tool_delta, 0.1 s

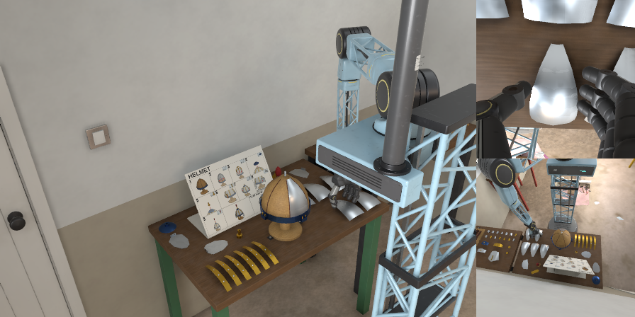R 423 1156 1617, 0 100 1, 82 0 57, 75, tips 0 -50 176, 30 48 178, 0 48 178, -30 48 178. Base. Camera 1200, -3 49 87, 100 6 0

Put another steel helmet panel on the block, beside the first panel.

R500500500500500500489t500507500i500493500m500493500r500493500
